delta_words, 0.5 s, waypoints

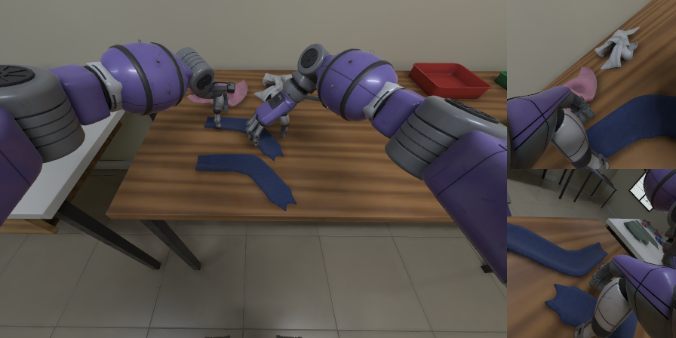R 46 401 436, -3 99 10, -95 0 -32, 70, tips 15 5 125, 21 89 126, 4 89 125, -13 90 121. L -106 401 542, 0 100 0, -11 0 -99, 69, tips 15 -5 125, 21 -89 126, 4 -89 125, -13 -90 122. Base. Head 0 52. Camera 437, 0 78 62, 100 0 0

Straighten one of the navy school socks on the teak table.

R right 2 down 6 tipaway 0 close 1t500501500i500499500m500499500r500499500 L down 6 tipaway 0t500500500i500500500m500500500r500500500 B500500500 E500500
